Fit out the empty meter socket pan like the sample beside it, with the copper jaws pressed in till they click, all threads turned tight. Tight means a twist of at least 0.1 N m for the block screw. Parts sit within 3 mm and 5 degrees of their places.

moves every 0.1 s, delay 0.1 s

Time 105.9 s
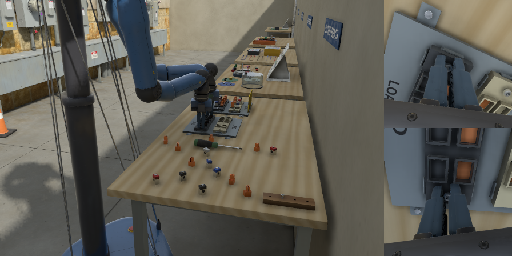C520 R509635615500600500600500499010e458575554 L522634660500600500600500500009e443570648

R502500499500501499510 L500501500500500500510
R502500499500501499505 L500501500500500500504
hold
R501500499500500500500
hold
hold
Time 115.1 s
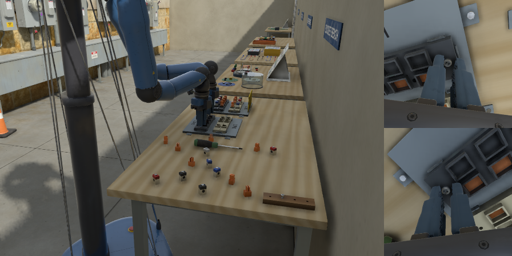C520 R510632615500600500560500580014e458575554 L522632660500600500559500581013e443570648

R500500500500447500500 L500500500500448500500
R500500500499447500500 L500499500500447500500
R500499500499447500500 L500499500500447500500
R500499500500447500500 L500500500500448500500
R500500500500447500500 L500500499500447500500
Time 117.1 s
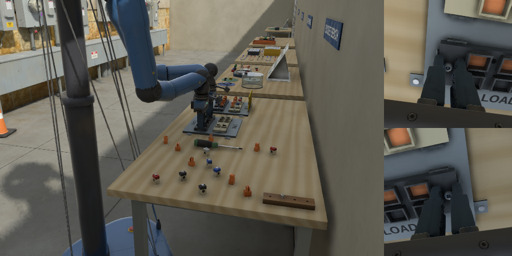C520 R510635614500600500472500404014e458575554 L522634660500600500471500404013e443570648

R500501501500501500487 L500502500500500500487
hold
hold
R500501500500500500500
R501501501
hold
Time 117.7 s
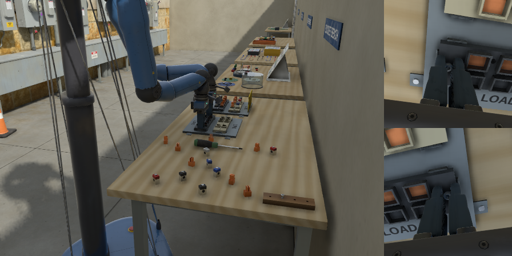C520 R509635614500600500472500404010e458575554 L522634660500600500471500404009e443570648

hold
hold
R501501501500523500500 L500502500500523500500
R501501501500546500500 L500502500500545500500
R501501501500553500500 L500502500500553500500
R501501501500554500500 L500502500500555500500
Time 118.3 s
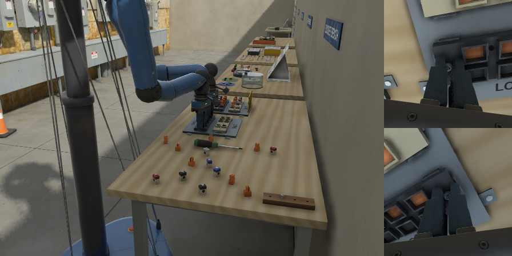C520 R509635614500600500435500424010e458575554 L522634660500600500435500424009e443570648

R501501502500555500500 L500502500500557500500
R501501502500555500500 L500502500500555500500
R501501502500554500500 L500502500499556500500
R501501502500554500500 L500502500499556500500
R502501502500555500500 L500502500500554500500
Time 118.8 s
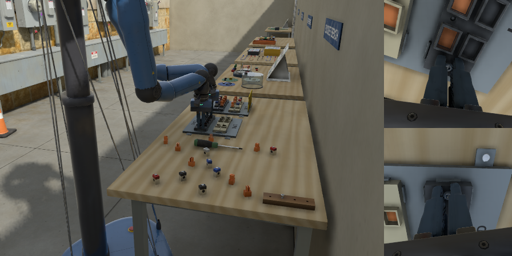C520 R509635614500600500401500515010e458575553 L522634660500600500401500517009e443570648

R502501502500555500500 L500502500500554500500
R502501502500555500500 L500502500500554500500
R502501502500554500500 L500502500500554500500
R502501502500554500500 L500502500500555501500
R502501501500554499500 L500502500500554501500
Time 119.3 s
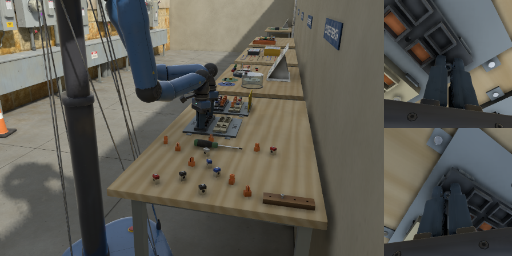C520 R509635614499600499461500592010e458575554 L522634660500600500461500592009e443570648

R502501501500555499500 L500502500500554500500
R502501501500555499500 L500502500500555500500
R502501501500554500500 L500502500500555500500
R502501501501554500500 L500502500500554500500
R502501501501555500500 L500502500500554500500
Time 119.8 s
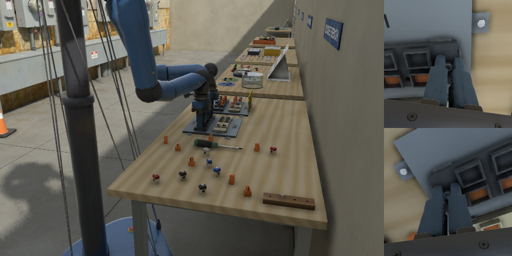C520 R509635614500600500549500587010e458575554 L522634660500600500550500587010e443570648

R502501501500555500500 L500502500500554500500
R502501501500555500500 L500502500500554500500
R502501501500551500500 L500502500500551500500
R502501501500532500500 L500502501500532500500
hold
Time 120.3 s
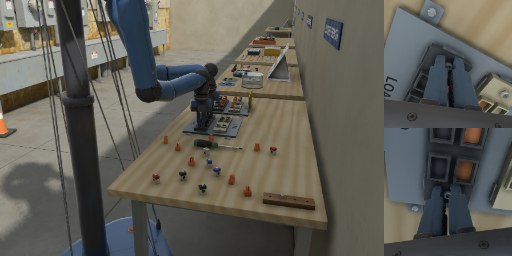C520 R509635614500600500600500501010e458575554 L522634660500600500600500500010e443570648

L500502501500502500500
hold
R502501501500501499510 L500502501500500500510
R502501501500501499505 L500502501500500500504
hold
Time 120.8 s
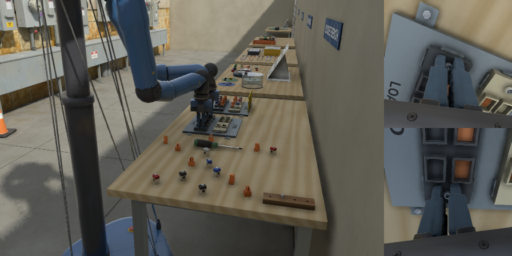C520 R509635614500600500600500496010e458575554 L522634660500600500600500496009e443570648

hold
R500499500 L500500500
R500491499 L500492500
R502483495500498500509 L501484500500497500500
R508484480500492500500 L503484499500487500500
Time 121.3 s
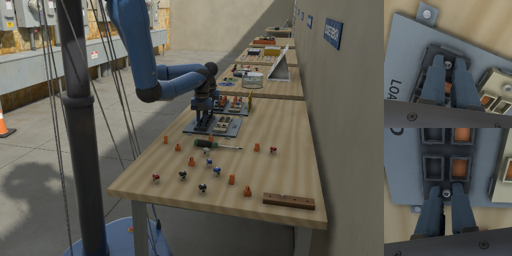C520 R510632614500600500600500496015e458575553 L522632660500600500600500496013e443571648

R513490464500486500500 L506489498500476500500
R517495454500481500500 L510493497501467500500
R519497450500479500500 L514495496501462500500
R520498450500478500500 L517496495500459500500
R520498450499478500500 L518498495499458500500
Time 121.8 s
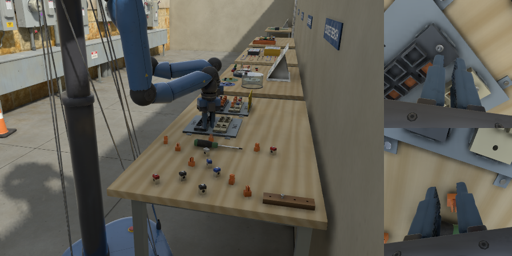C520 R518628592500600501596500527024e453576546 L527627658500600501587500550013e447569648

R520499449499478500500 L518499496500459500500
R520499449499477500500 L518499496500459500500
R520499449499477500500 L517500495500459500500
R520499448499478499500 L516501495500459500500
R520500449500478499500 L515501495500459500500
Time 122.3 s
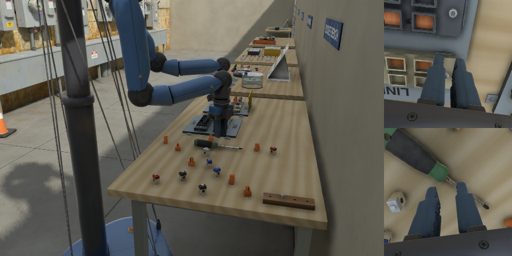C520 R529627564499600501576500565024e452576543 L537627656499600500526500597013e457564648

R521500449499478500500 L513501496500458499500
R521499448499478500500 L511502497500458499500
R520500448499477500500 L508503498500460500500
R520500449499477499500 L506503499500470500500
R521500449499478499500 L503503499500480500500
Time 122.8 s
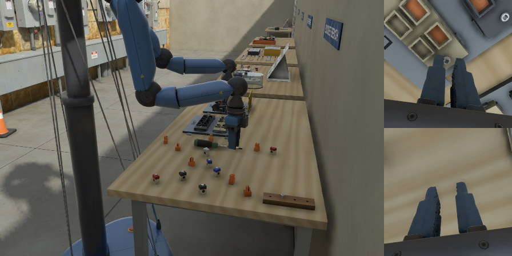C520 R539627536500600501542499591024e459575542 L543628654500600500452500588013e464559648

R521500448499478500500 L501501499500490500500
R521499448499478500500 L500500500
R521499449499478500500
R520500449499477500500
R520501449499477500500 L500500500
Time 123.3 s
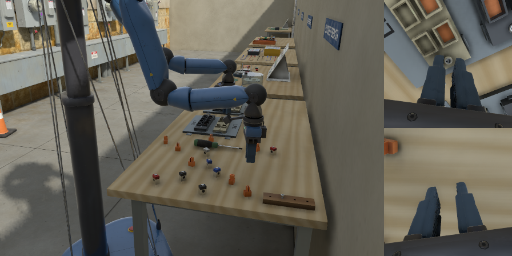C520 R550627508499600501502499600024e473572534 L544629654499600500441500581013e465559648

R521500449500478499500
R521500449500478499500
R520501449499478500500
R519502450499478500500
R519503453499479500500
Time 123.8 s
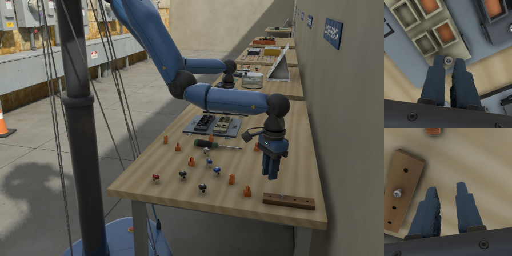C520 R561628479499600500460499592024e490562519 L544629654500600500441500581013e465559648

R515504463499484499500
R510504474500489499500
R505503487
hold
R500499501499500500500
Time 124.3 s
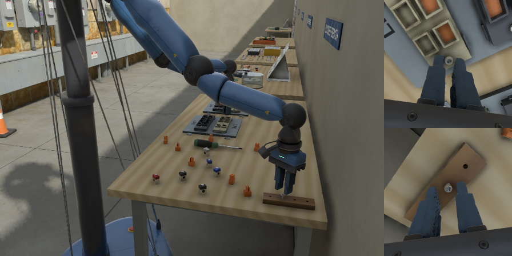C520 R567630464500600501441499581024e503548506 L544629654499600500441500581013e465559648

hold
hold
hold
R500506500
R500512500
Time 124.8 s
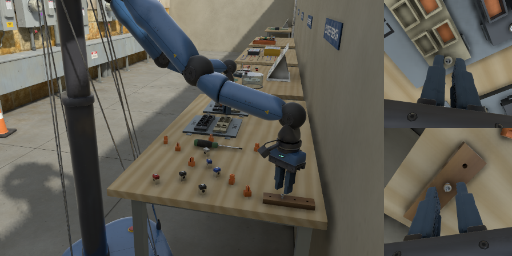C520 R567630465500600500441500581024e503548506 L544629654499600500441500581013e465559648

R500511500
R500507500
hold
hold
hold
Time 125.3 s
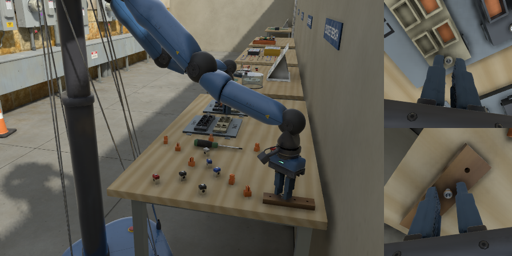C520 R567635465500600500441500581024e505545505 L544629654499600500441500581013e465559648

R499500500500500500477
hold
hold
hold
hold
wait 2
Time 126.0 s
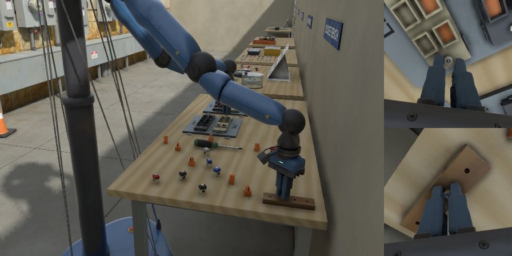C520 R567635465500600500441500581010e505545505 L544629654499600500441500581013e465559648

hold
R500489501 L500500500500490500500
R500479504500498500500 L500500500500479500500
R496479517500492500500 L500499500500469500500
R491484532500486500500 L499499500500461500500
R488490543500481500500 L499500500500458499500
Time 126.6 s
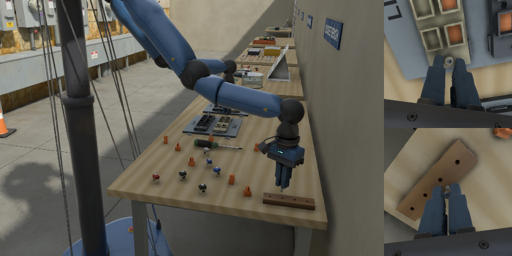C520 R566627469500600500435500576010e500552509 L544629654499600500416500555013e465558648

R487493549501478500500 L499500500500458499500
R486495551501477500500 L500499500500458500500
R486497552500476500500 L500499500500458500500
R487498552500476501500 L500500500500458500500
R487499551501476501500 L500500500500458500500
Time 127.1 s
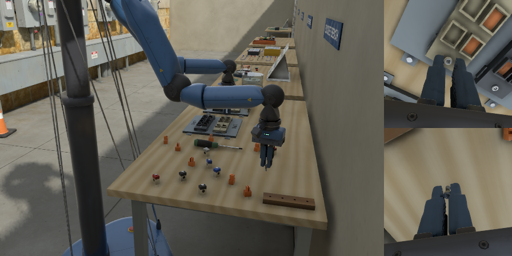C520 R559624496500600499409501542010e486566526 L543629654500600500403500478013e464559648

R487499551501476500500 L500499500500458500500
R487499551500477500500 L500499500500458500500
R487499551500477500500 L500500500500457500500
R487500550501477500500 L500500500500459500500
R487500550501477501500 L499500500500469500500
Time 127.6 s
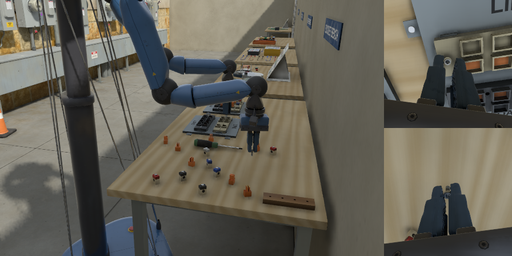C520 R552623525500600499400500499010e474572537 L544629654500600500449500414013e465559648

R487500550501476501500 L499499500500480500500
R487500551501476500500 L500500500500490500500
R487500551500477500500
R487500551500477500500
R487500550501477500500 L500499500500500500500
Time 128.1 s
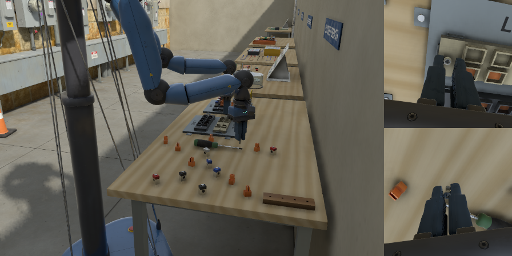C520 R545623553500600499411500455010e467574544 L544629654500600500473500404013e465559648

R487500550501477500500
R487501550501477500500
R487501551501477500500
R487501551500476500500
R487501551500476500500
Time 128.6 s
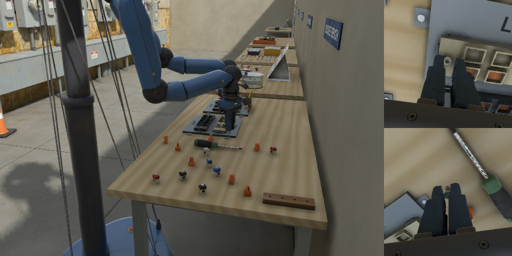C520 R539624578500600500435500424010e465574549 L544629654500600500473500404013e465559648

R488501550501478501500
R489502548501480501500
R490504543501483500500
R492507530501491500500
R496510516501497500500
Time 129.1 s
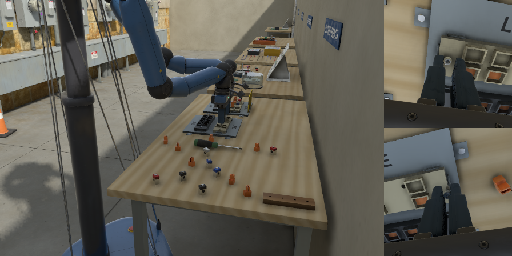C520 R532626606500600500473500404010e468573557 L544629654500600500473500404013e465559648

R498507505
hold
hold
hold
R500500500
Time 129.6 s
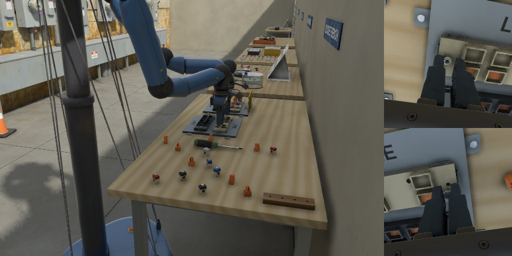C520 R531628608500600500473500404010e469572559 L544629654500600500473500404013e465559648

L499500501
hold
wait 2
R500503499
R500506499499500500500
R500507500
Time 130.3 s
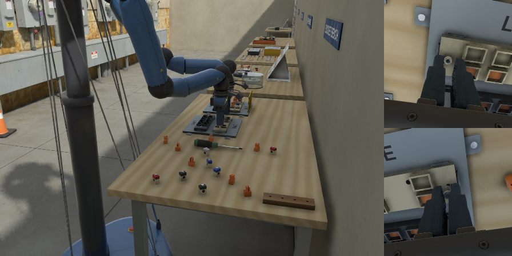C520 R531629608500600500473500404010e469572559 L543629654500600500473500404013e464559648

R500506501
R500504500
hold
hold
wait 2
R499503500
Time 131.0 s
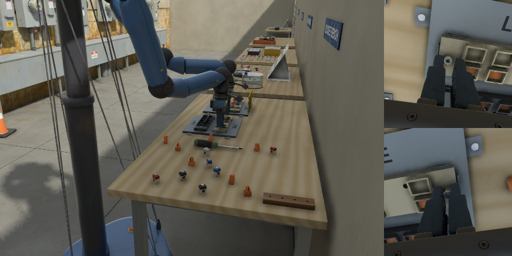C520 R531631608500600500473500404010e469572559 L543629654500600500473500404013e464559648

R499506500
R500507500
R500506500
R500503500
hold
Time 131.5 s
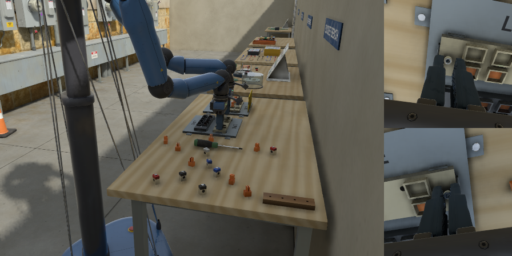C520 R531634608500600499473499404010e469572559 L543629654500600500473500404013e464559648

hold
L501505500
L500509500
L500510500
L500509500
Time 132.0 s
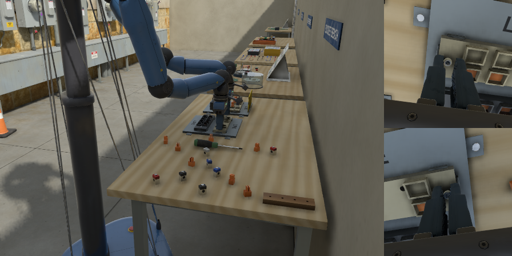C520 R531634608500600499473499404010e469572559 L543631654500600500473500404013e465559648

L500506500
hold
hold
L501500500500500500486
hold
hold
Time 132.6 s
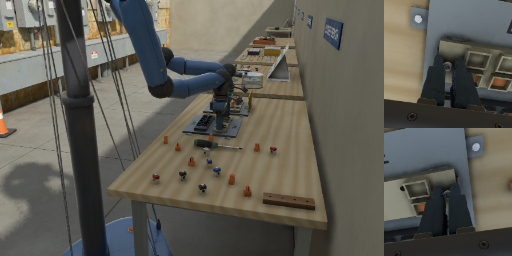C520 R531634608500600499473499404010e469572559 L543634654500600500473500404013e465558648

hold
hold
hold
hold
hold
R501502500501522500500 L500500500500522500500
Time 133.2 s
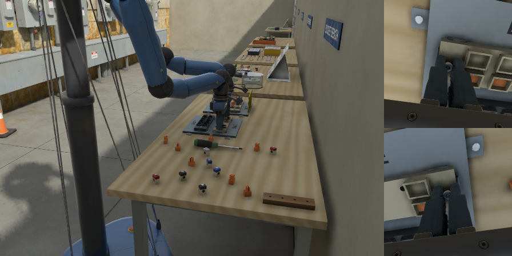C520 R531634608500600499473499404010e469572559 L543634654500600500473500404009e465558648

R501502500500545500500 L500500500500545500500
R500502500500553500500 L500500500500553500500
R500501500500554499500 L500500499500553500500
R500501500500554500500 L500500499500553500500
R500501500500554500500 L500500499500553500500
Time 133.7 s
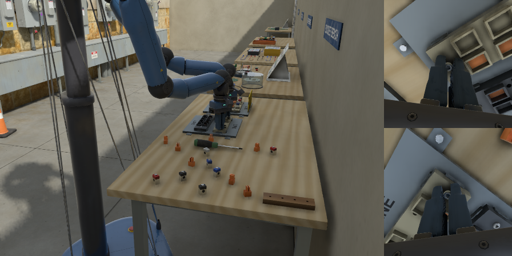C520 R531634608500600500411500455010e469572559 L543634654500600500410500456009e465558648

R500501500500554500500 L500500499500553500500
R500501500500554500500 L500500499500553500500
R500500500500554500500 L500500499500554500500
R500500500500554500500 L499500499499554500500
R500500500500554500500 L499500499500553500500
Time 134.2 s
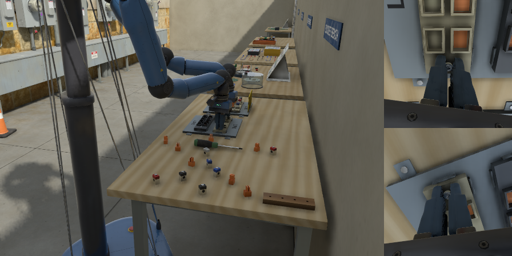C520 R531634608500600500415500552010e469572559 L543634654500600500415500553009e465558648

R500500500500553500500 L499500499500553500500
R500500500500553500500 L499500499500553501500
R500500500500553500500 L499500499500553501500
R500500500500553500500 L499500499500553501500
R500500500500554500500 L499500500500554500500
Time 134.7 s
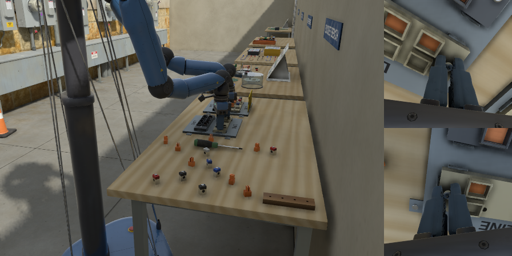C520 R531634608499600500499500600010e469572559 L544634654500600500499500600009e465558648

R500500500500554500500 L499500500500554500500
R500500500500553499500 L499500500500553500500
R500500500500553499500 L499500500500553501500
R500500500500553500500 L499500500500553501500
R500500500500553500500 L499500500500553500500
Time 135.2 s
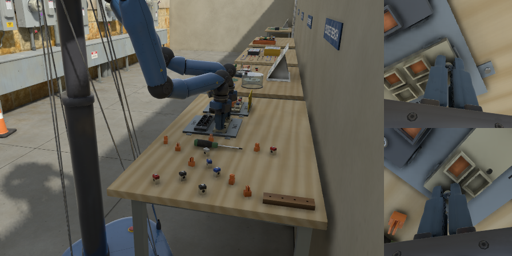C520 R531634608500600500585500553010e468572558 L543634654500600500585500553009e466558648

R500500500500550500500 L499500500500550500500
R500500500500531500500 L499500500500531500500
hold
hold
R500500501500500500500 L499500500500500500500
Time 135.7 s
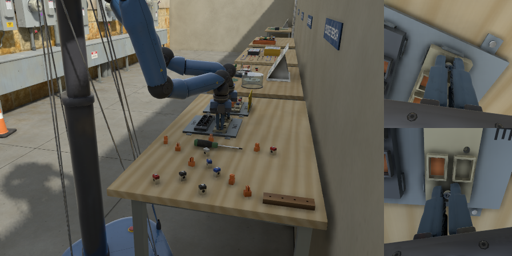C520 R531634608500600500600500499010e468572558 L543634654500600500600500498009e465558648

hold
R500500501500500500510 L499500500500500500510
R500500501500500500504 L499500500500500500505
hold
hold
L501499500500499500500
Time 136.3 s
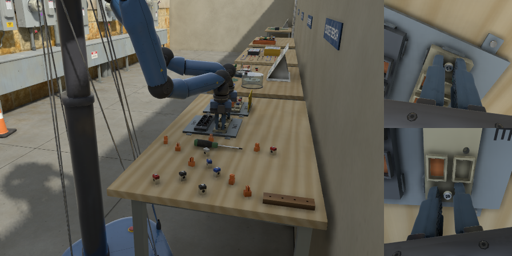C520 R531634608500600500600500498020e469572559 L543634654500600500600500497014e465558648

hold
R500499499
R501495500 L500495500
R501492500500496500500 L500491500500496500500
R501494500500478500500 L499494500500478500500
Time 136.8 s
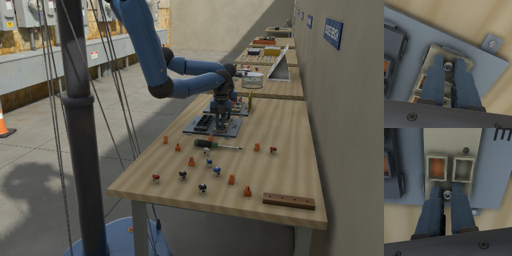C520 R531633608500600500600500499014e469572559 L543633654500600500600500498014e465558648

R500497500500458500500 L499498500500458500500
R500499500500448500500 L500499500500448500500
R500500500500447500500 L501499500500447500500
R500500500500447500500 L500500500500447500500
R500500500500447500500 L500500500500447500500
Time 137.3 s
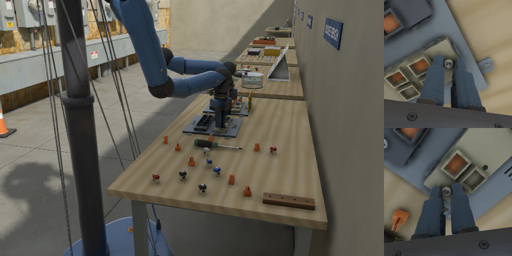C520 R531632608500600500575500566014e469572559 L543631654500600500575500566014e465559648

R500500500500447500500 L500500500500446500500
R500500500500447500500 L500499500500446500500
R500499500500447500500 L500500500500447500500
R499499500500446500500 L500500500500447500500
R499500500500447500500 L500500500500447500500
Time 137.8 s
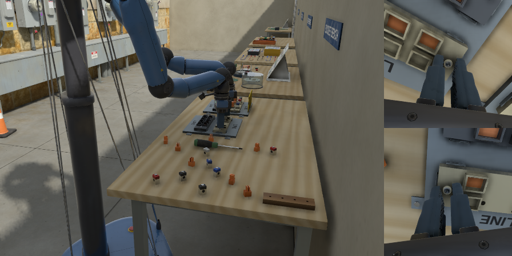C520 R532632608500600500484500599014e469572559 L543632654500600500483500599014e465559648

R500500500500447500500 L499500500500447500500
R500500500500447500500 L499500500500447500500
R500500500500446500500 L500499500500447500500
R500500500500446500500 L500499500500447500500
R500499500500447500500 L500500500500446500500
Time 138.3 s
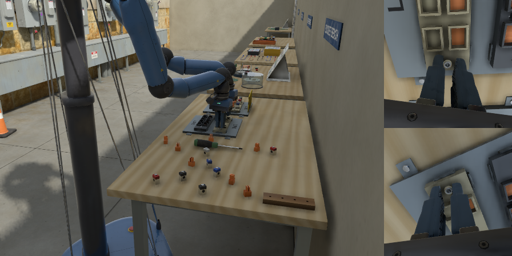C520 R531632608500600500408500538014e469572559 L543632654500600500408500539014e465559648

R500499500500447500500 L500500500500446500500
R500499500500447500500 L500499500500447499500
R500500500500447500500 L500499500500447499500
R499500500500447499500 L500500500500447500500
R499500500500447499500 L500500500500447500500
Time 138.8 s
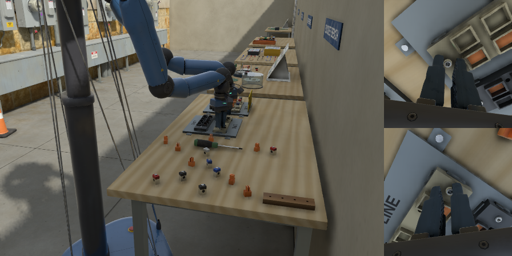C520 R532632609499600500418499442014e469572559 L543631654501600500419500442014e464559648

R500500500500450500500 L500500500500450500500
R500504500500469500500 L499504499500469500500
R500508500500489500500 L500508500500489500500
R500506499 L500506500
R500504499
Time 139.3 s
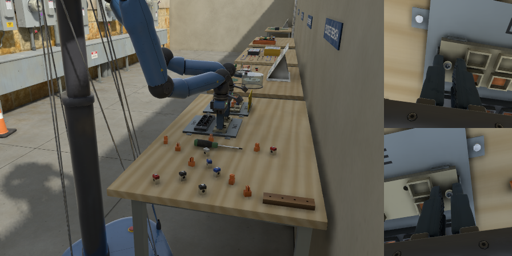C520 R531633609500600500474500404014e469572559 L543633654500600500474500404014e465559648

hold
R500500501500501500486 L499500500500500500486
L499500500
hold
R500499500
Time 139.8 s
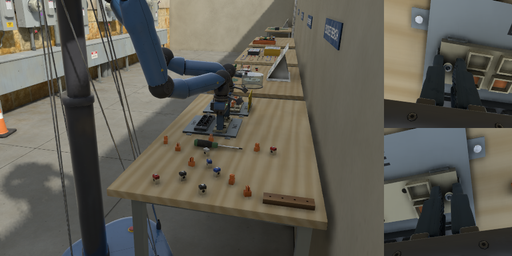C520 R531634608500600500473500404014e469572559 L543634654500600500474500403014e465559648

hold
hold
hold
hold
R500499501500522500500 L500500500500523500500
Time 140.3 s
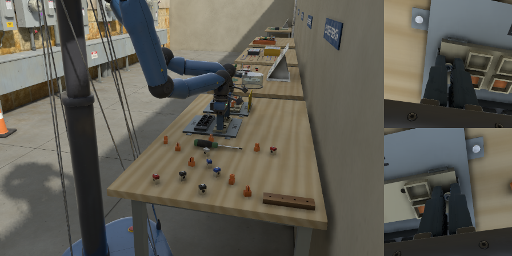C520 R531634608500600499473499404010e469572559 L543634654501600500474500404009e465559648

R500499501500545500500 L500500500500545500500
R500499502501553500500 L500500500500553500500
R500499502501553500500 L500500500500553500500
R501499502500554500500 L500500500500553500500
R501499502500554500500 L500500499500553500500
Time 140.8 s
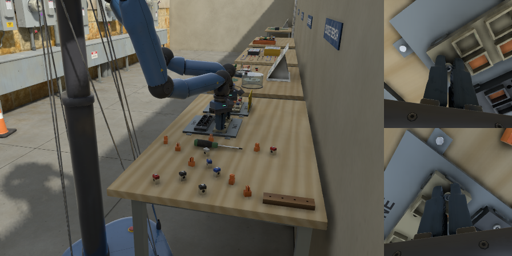C520 R531634608499600499411499455010e469572559 L543634654501600500411501455009e465558648

R501499502500554499500 L500500499500553500500
R501499503501554499500 L500500499500553500500
R502499503501554499500 L499500500500553500500
R502499503501554499500 L499500500500554500500
R502499503501554499500 L499500500500554501500
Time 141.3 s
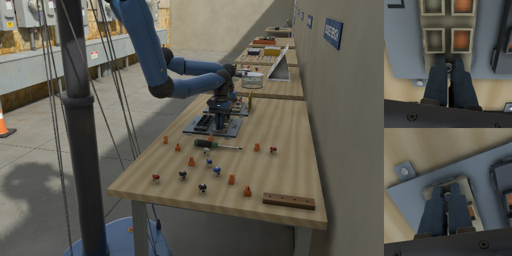C520 R531634608499600499415499552010e469572559 L543634654501600500415501552009e465558648

R503499502501554499500 L499500499500553501500
R503499502500554499500 L499500499500553501500
R503499502500554499500 L499500500500553501500
R503499502500554498500 L499500500500553501500
R503499501500554498500 L499500500500553500500
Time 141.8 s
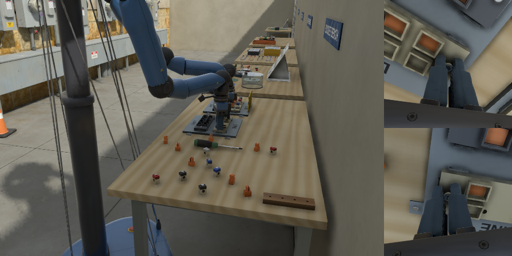C520 R531634608499600500499500600010e469572559 L543634654500600500499500600009e465558648

R503499501500554499500 L499500500500553500500
R503499501500554499500 L499500500500553501500
R503499500500554499500 L499500500500553501500
R503499500500554499500 L499500500500553500500
R503499500500554499500 L499500500500553500500
